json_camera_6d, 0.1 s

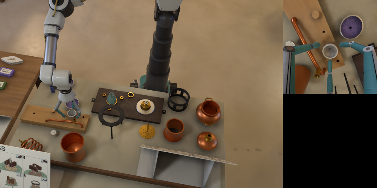R -380 106 1539, -6 61 79, 89 -32 31, 66, tips 0 -39 199, 34 20 199, -34 20 199. Base. Camera 1365, 6 -61 -79
{"arm": {"position": [-0.380, 0.106, 1.539], "rotation": [-0.445, -0.722, 0.530, 0.894, -0.320, 0.315], "gripper": 0.066, "thumb": [0.000, -0.039, 0.199], "index": [0.034, 0.020, 0.199], "middle": [-0.034, 0.020, 0.199]}, "base": [0.000, 0.000, 0.000]}

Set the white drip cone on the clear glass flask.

{"arm": {"position": [-0.380, 0.105, 1.539], "rotation": [-0.444, -0.723, 0.530, 0.894, -0.320, 0.313], "gripper": 0.060, "thumb": [0.000, -0.035, 0.199], "index": [0.031, 0.018, 0.199], "middle": [-0.031, 0.017, 0.199]}, "base": [0.000, 0.000, 0.000]}
